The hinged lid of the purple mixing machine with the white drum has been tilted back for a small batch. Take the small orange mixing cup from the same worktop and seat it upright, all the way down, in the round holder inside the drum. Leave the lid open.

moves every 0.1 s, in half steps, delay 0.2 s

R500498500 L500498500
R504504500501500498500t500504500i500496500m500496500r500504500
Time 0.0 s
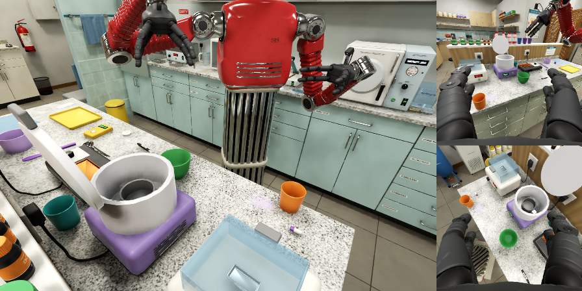C533 R463530407521576438407496464126t518426647i518574647m482574647r482426647e398535482 L586551435412507453453498588126t518574647i518426647m482426647r482574647e628601524

R512516497502498495500t500507500i500493500m500493500r500507500
R529536493502496490500t500510500i500490500m500490500r500510500
R544556489505494485500t500504501i500496501m500496501r500504501
R558568486505492483500t500511502i500483503m500483503r500517503
R569574482505492483500t500498500i500499500m500499500r500501500
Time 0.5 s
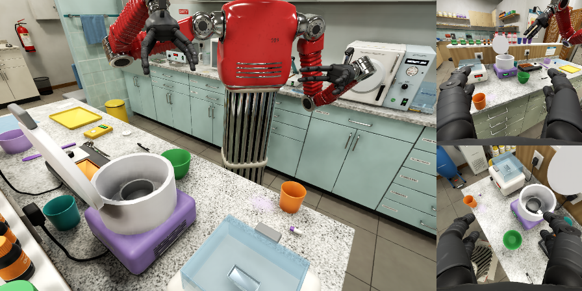C533 R467536406526575440407501463114t518435647i518565647m482565647r482435647e398538482 L586551435412507453453498588126t518574647i518426647m482426647r482574647e628601523

R573570482505494485500t500500499i500499499m500499499r500501499
R578566482505494485500t500498499i500506498m500506498r500494498e521534472
R582562483504492486500t500510501i500486501m500486501r500514501e536554459
R582560481504492491500t500501499i500501499m500501499r500499499e548566451
R585558480503494493500t500505500i500494501m500494501r500506501e558570447
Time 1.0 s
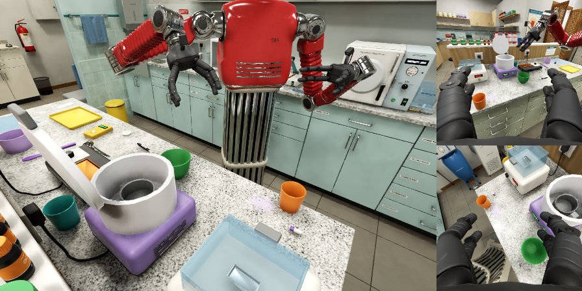C533 R484553402539574445411515458109t518436647i518562647m482562647r482438647e402545478 L586551435412507453453498588126t518574647i518426647m482426647r482574647e628600523

R587554481502496495500t500496498i500508498m500508498r500492498e566570448
R589554482503496497500e573568449
R589552480503494499500e578560451
R588552479504494502500t500498500e579554454
R588550479503496503500
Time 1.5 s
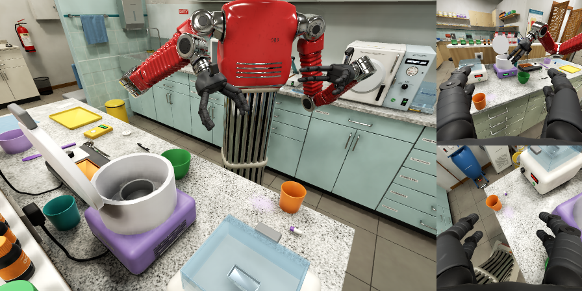C533 R509570396546574451414522454106t518439646i518561647m482561647r482439647e418563464 L586551435412507453453498588126t518574647i518426647m482426647r482574647e628601523

R590552478501496507500
R590552478500496509500
R587552477501498512500
R585554476501498513500
R582556473500498515500
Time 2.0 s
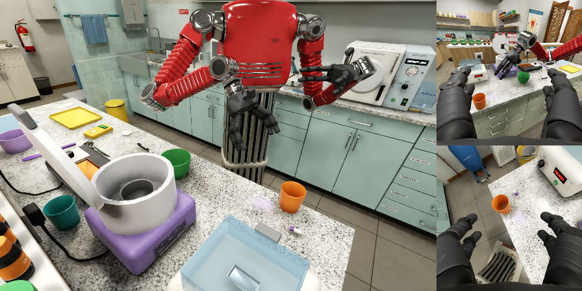C533 R532585390544578454415519451109t518437646i518562646m482562646r482438646e439574452 L586551435412507453453498588126t518574647i518426647m482426647r482574647e628601523

R580560472501498518500
R567560471500498520500e582508477
R553560473499498517500
R536548478498500514500
R519532486500500511500
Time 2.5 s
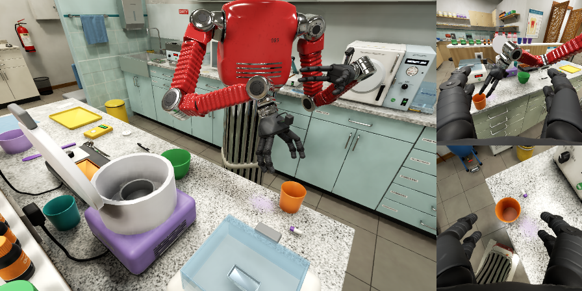C533 R551600383533583456414507449109t518437646i518562646m482562646r482438646e462578443 L586551435412507453453498588126t518574647i518426647m482426647r482574647e628601523

R508514492
R502504496
hold
hold
hold
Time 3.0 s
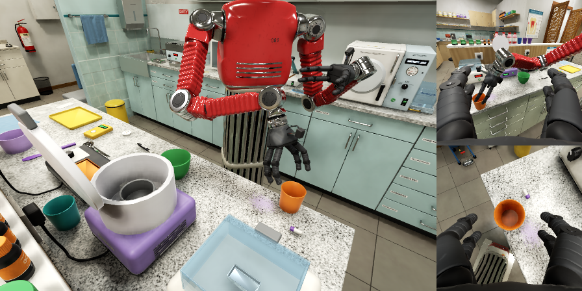C533 R556608379526586456414500449109t518437646i518562646m482562646r482438646e470578441 L586551435412507453453498588126t518574647i518426647m482426647r482574647e628601523

hold
hold
R498496504
hold
R499496502
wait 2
R505506493t500504500i500497500m500497500r500503500
R509518484t500508500i500494500m500494500r500506500
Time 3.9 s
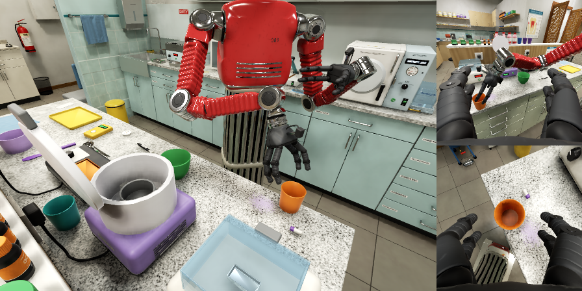C533 R556608380526586456414500449109t518437646i518562646m482562646r482438646e469578442 L586551435412507453453498588126t518574647i518426647m482426647r482574647e628601523

R515534476t500511500i500491500m500491500r500509500
R516546472t500510500i500489500m500489500r500511500
R512548477t500507500i500488500m500488500r500512500
R509540484t500505500i500488500m500488500r500512500
R503526493t500504500i500488500m500488500r500512500
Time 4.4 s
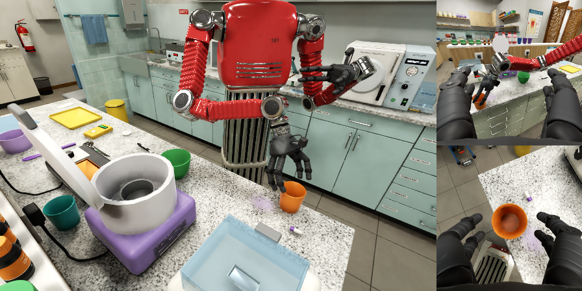C533 R558614375526586456414500449090t518448646i518554646m482554646r482446646e473578441 L586551435412507453453498588126t518574647i518426647m482426647r482574647e628601523

R501516498t500505500i500488500m500488500r500512500
Rt500507500i500489500m500489500r500511500
Rt500508500i500495500m500495500r500505500
Rt500509500i500501500m500501500r500499500
Rt500505500
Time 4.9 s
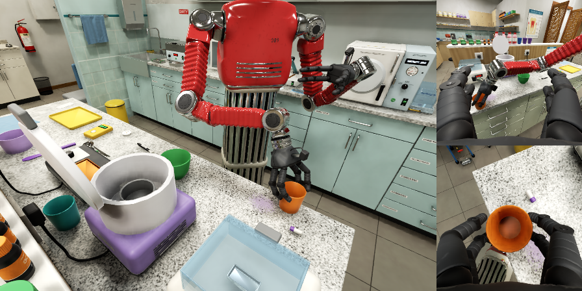C533 R560622372526586456414500449065t518456646i518537646m482538646r482462646e475579442 L586551435412507453453498588126t518574647i518426647m482426647r482574647e628601523

Rt500501500i500501500
Rt500502499i500492499m500492499r500507499
R500498500t500506499i500485498m500485498r500513498
Rt500511498i500482497m500481497r500517497
R502494501i500485497
R501484503m500485497
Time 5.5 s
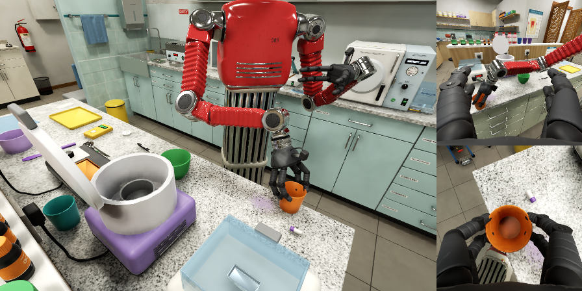C533 R560622372526586456414500449057t518462646i518535646m482536646r482462646e475579442 L586551435412507453453498588126t518574647i518426647m482426647r482574647e628601523

R499468502e501498498
R492440499
R484418497500502500500
R470400493499508502500
R458400492500512500500
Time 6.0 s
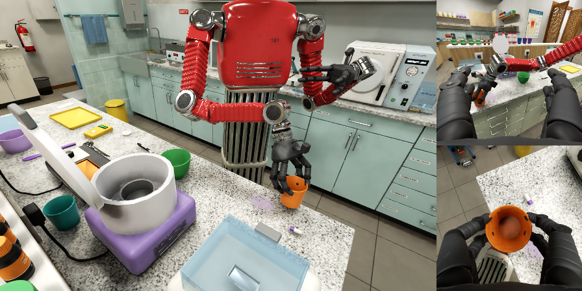C533 R559613372527586456414500449055t519463646i518534646m482535646r482462646e474578441 L586551435412507453453498588126t518574647i518426647m482426647r482574647e628601523

R444402489500516500500e475474482
R431412487500518500500e468474484
R421418485500520500500e451456477
R413426484502522501500e443454480
R408434481500522500500e437450484
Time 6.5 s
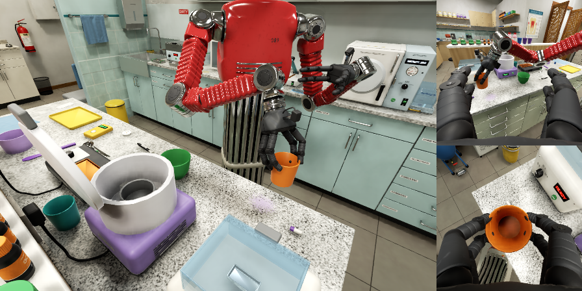C533 R547591370522585453409500459055t519463646i518534646m482535646r482462646e468570435 L586551435412507453453498588126t518574647i518426647m482426647r482574647e628601523

R406444481500522500500e434452491
R401450481499524502500
R400454480502524501500
R398460479502524501500
R398466479500524500500
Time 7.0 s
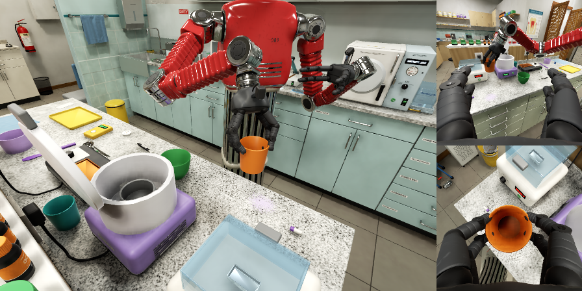C533 R520574364510585449402500480055t519463646i518534646m482535646r482462646e451558432 L586551435412507453453498588126t518574647i518426647m482426647r482574647e628601523

R393468479499524502500
R395474480499524502500
R391476479500524500500e455486522
R391482479500522500500
R390488478500520500500
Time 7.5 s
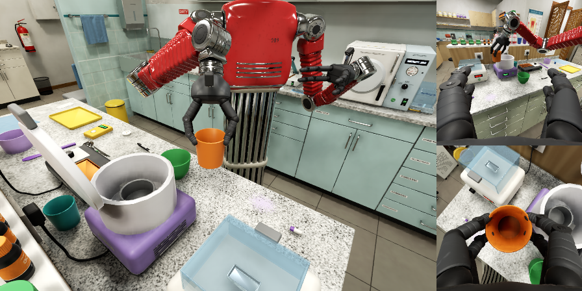C533 R495567359500586448400500500055t519463646i518534646m482535646r482462646e438552436 L586551435412507453453498588126t518574647i518426647m482426647r482574647e628601523

R391494479499518502500
R391500479499516502500
R395508480500514500500
R403522482500510500500e467500529
R421538485
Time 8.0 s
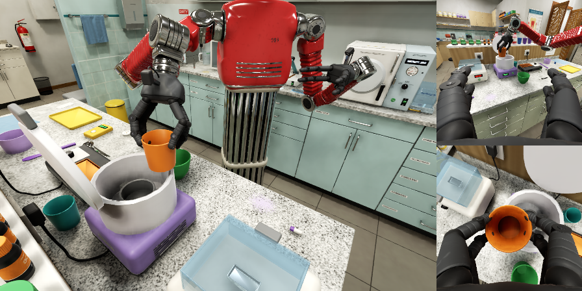C533 R463565353490586449402500518055t519463646i518534646m482535646r482462646e426548443 L586551435412507453453498588126t518574647i518426647m482426647r482574647e628600524

R449546491
R474546495
R494536499
R499522502
R501510503
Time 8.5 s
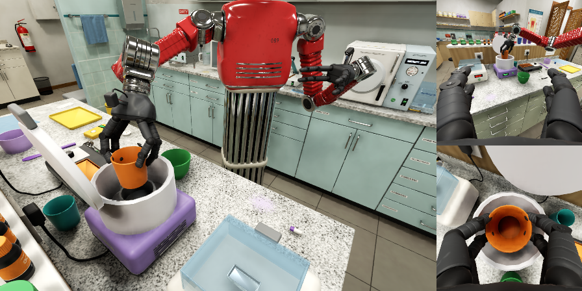C533 R448576350489586450402500521055t519463646i518534646m482535646r482462646e420549449 L586551435412507453453498588126t518574647i518426647m482426647r482574647e628601523

hold
hold
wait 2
R501506503
R500516504
R499532506
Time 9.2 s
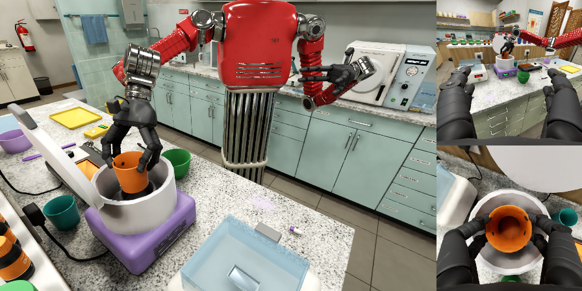C533 R448578350489586450402500521055t519463646i518534646m482535646r482462646e420550450 L586551435412507453453498588126t518574647i518426647m482426647r482574647e628601523

R498542505
R498546504
R499540502
R502532501
R501524503
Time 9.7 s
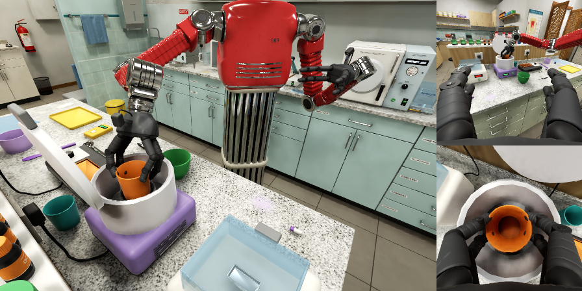C533 R448587351488586450402499521055t519463646i518534646m482535646r482462646e419553453 L586551435412507453453498588126t518574647i518426647m482426647r482574647e628601523

R501516503
R499506502
R500502500
hold
hold
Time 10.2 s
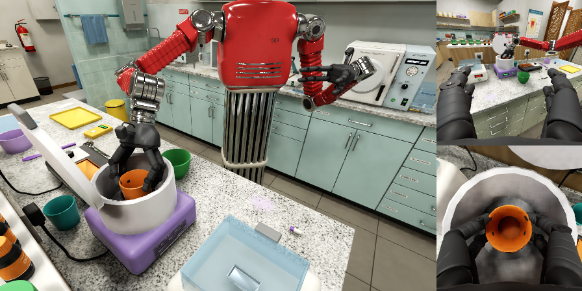C533 R448594351489586450402500521055t519463646i518534646m482535646r482462646e420555454 L586551435412507453453498588126t518574647i518426647m482426647r482574647e628601523

R499498502t500507499i500489498m500488498r500513498
Rt500502500i500496500m500496500r500504500
Rt500499500i500501500m500501500r500499500
hold
Rt500499500i500501500m500501500r500499500
Rt500499500
Rt500497500i500503500m500503500r500497500
R502496501t500493500i500509500m500508500r500493500
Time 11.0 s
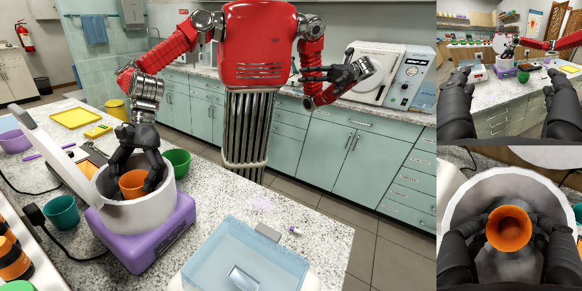C533 R448594351489586450402500521060t519461646i518537647m482537646r482460646e420555454 L586551435412507453453498588126t518574647i518426647m482426647r482574647e628601523

R502488501t500491500i500513500m500511500r500490500
R501476503t500489500i500513500m500512500r500489500
R499456502t500489500i500512500m500512500r500489500
R500440504t500489500i500511500m500512500r500489500
R501422513497500501500t500489500i500511500m500512500r500488500
R504410526496500500500t500490501i500512500m500512500r500488500e485478504
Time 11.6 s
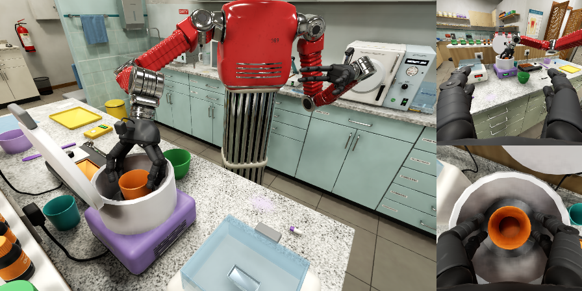C533 R448589351489586450402500521087t519448646i518551647m482550647r482448646e419553453 L586551435412507453453498588126t518574647i518426647m482426647r482574647e628601523

R508412547493500501500t500490501i500512500m500512500r500488500
R515426566493500501500t500491501i500512500m500512500r500488500
R516444577493502501500t500492500i500509500m500509500
R516462577494502499500t500494499
R513480560496500500500
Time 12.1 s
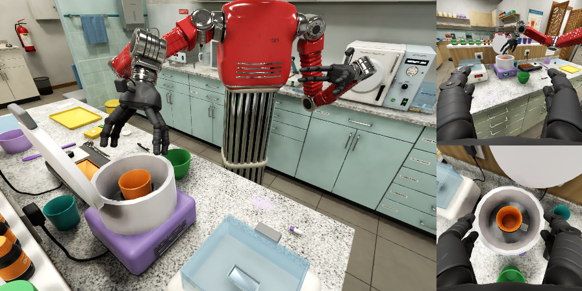C533 R450569360488583446402500521122t519432647i518569647m482569647r482430647e414547456 L586551435412507453453498588126t518574647i518426647m482426647r482574647e628601523

R509488539
hold
R500498504
hold
hold
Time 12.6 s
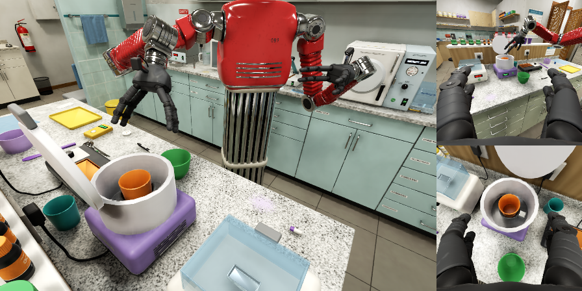C533 R453563373487581442402500522126t519426646i518574647m482574647r482426647e408543463 L586551435412507453453498588126t518574647i518426647m482426647r482574647e628601523

hold
hold
hold
hold
hold
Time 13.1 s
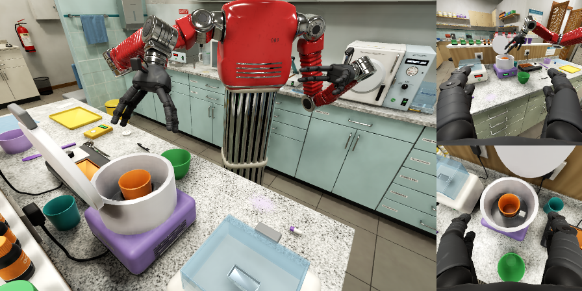C533 R453564373487581443402500522126t519426646i518574647m482574647r482426647e408543463 L586551435412507453453498588126t518574647i518426647m482426647r482574647e628601523

hold
hold
hold
hold
hold
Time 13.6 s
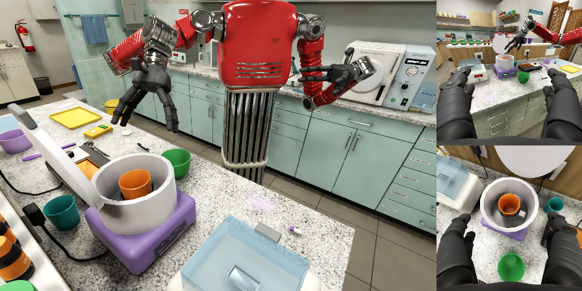C533 R453564373487581443402500522126t519426646i518574647m482574647r482426647e408543463 L586551435412507453453498588126t518574647i518426647m482426647r482574647e628601523

done
